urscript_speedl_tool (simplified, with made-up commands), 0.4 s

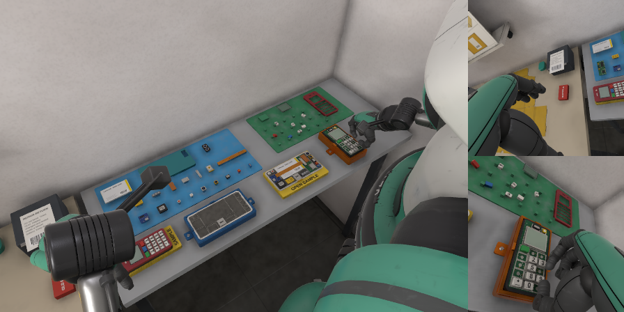R 354 762 713, 0 100 0, -32 0 95, 6, tips 18 31 106, 18 62 108, 7 43 74, -10 41 66, -22 39 59. L -218 472 211, 0 100 0, 83 0 -56, 96, tips 15 12 123, 21 -106 124, 4 -106 125, -12 -107 122, -28 -104 102. Base. Camera 812, -3 75 66, 100 3 0

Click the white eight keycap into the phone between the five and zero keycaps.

right: speedl(in_tool([0.005, -0.001, -0.002, -0.02, -0.03, -0.17]), a=5)
right: rq_move(248)
right: set_thumb([-0.001, 0.005, -0.002])
right: set_index([0.002, -0.005, -0.003])
right: set_middle([0.000, 0.000, 0.000])
right: set_ring([0.000, 0.000, 0.000])
right: set_little([0.000, 0.000, 0.000])
left: speedl(in_tool([0.000, 0.000, 0.000, 0.00, 0.00, 0.00]), a=5)
left: rq_move(0)
left: set_thumb([0.000, 0.000, 0.000])
left: set_index([0.000, 0.000, 0.000])
left: set_middle([0.000, 0.000, 0.000])
left: set_ring([0.000, 0.000, 0.000])
left: set_little([0.000, 0.000, 0.000])
set_base([0.000, 0.000, 0.000])
